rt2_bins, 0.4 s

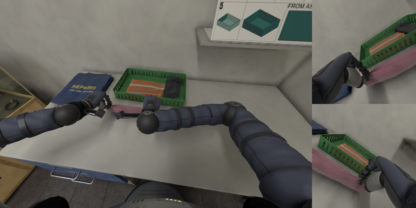R 490 39 480, 39 5 -92, 92 -10 38, 1, tips 16 34 124, 22 50 126, 8 50 126, -12 47 122, -28 49 109. L 513 250 481, 37 -12 -92, -92 10 -39, 3, tips 17 -33 125, 21 -50 126, 9 -51 126, -12 -47 122, -28 -49 109. Base. Head 0 49. Camera 128 1 922, 66 0 -75, 0 -100 0

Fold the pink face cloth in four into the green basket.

0 107 131 109 131 146 127 255 128 128 128 128 128 128 128 128 128 128 128 128 128 128 128 108 131 109 129 146 127 255 128 128 128 128 128 128 128 128 128 128 128 128 128 128 128 128 128 128 128 128
